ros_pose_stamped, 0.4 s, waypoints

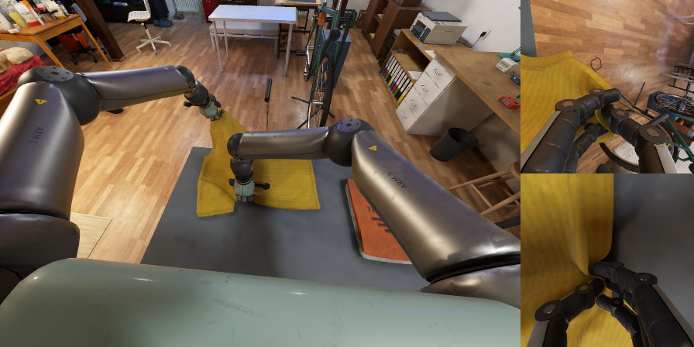R 475 98 47, 0 0 -100, -100 0 0, 0, tips 0 -13 143, 23 -7 143, 0 5 148, -23 -8 143. L 826 280 211, 62 0 -79, 79 -1 62, 0, tips 0 1 144, 23 6 142, 0 -15 149, -23 0 145. Base. Head 5 55. Camera 128 8 735, 57 5 -82, 9 -100 0
right_pose: {position: {x: 0.4748, y: 0.0976, z: 0.0473}, orientation: {x: 0.706, y: -0.709, z: -0.001, w: 0.001}}
right_gripper: {position: 0.0000}
right_thumb: {thumb_x: 0.0000, thumb_y: -0.0126, thumb_z: 0.1431}
right_index: {index_x: 0.0230, index_y: -0.0068, index_z: 0.1432}
right_middle: {middle_x: 0.0000, middle_y: 0.0045, middle_z: 0.1480}
right_ring: {ring_x: -0.0230, ring_y: -0.0083, ring_z: 0.1428}
left_pose: {position: {x: 0.8263, y: 0.2805, z: 0.2107}, orientation: {x: 0.671, y: 0.665, z: 0.232, w: 0.231}}
left_gripper: {position: 0.0000}
left_thumb: {thumb_x: 0.0000, thumb_y: 0.0014, thumb_z: 0.1437}
left_index: {index_x: 0.0230, index_y: 0.0061, index_z: 0.1423}
left_middle: {middle_x: 0.0000, middle_y: -0.0150, middle_z: 0.1486}
left_ring: {ring_x: -0.0230, ring_y: 0.0003, ring_z: 0.1446}
base: {forward: 0.0000, left: 0.0000, turn_left: 0.000}
head: {pan: 0.088, tilt: 0.958}

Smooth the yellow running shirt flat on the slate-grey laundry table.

right_pose: {position: {x: 0.4717, y: 0.0978, z: 0.0436}, orientation: {x: 0.706, y: -0.709, z: 0.000, w: 0.001}}
right_thumb: {thumb_x: 0.0000, thumb_y: -0.0016, thumb_z: 0.1379}
right_index: {index_x: 0.0230, index_y: -0.0083, index_z: 0.1424}
right_middle: {middle_x: 0.0000, middle_y: -0.0082, middle_z: 0.1425}
right_ring: {ring_x: -0.0230, ring_y: -0.0080, ring_z: 0.1426}
left_pose: {position: {x: 0.8304, y: 0.2932, z: 0.1690}, orientation: {x: 0.671, y: 0.665, z: 0.233, w: 0.231}}
left_thumb: {thumb_x: 0.0000, thumb_y: -0.0147, thumb_z: 0.1341}
left_index: {index_x: 0.0230, index_y: 0.0064, index_z: 0.1421}
left_middle: {middle_x: 0.0000, middle_y: 0.0032, middle_z: 0.1416}
left_ring: {ring_x: -0.0230, ring_y: 0.0056, ring_z: 0.1418}
base: {forward: 0.0002, left: 0.0000, turn_left: 0.000}
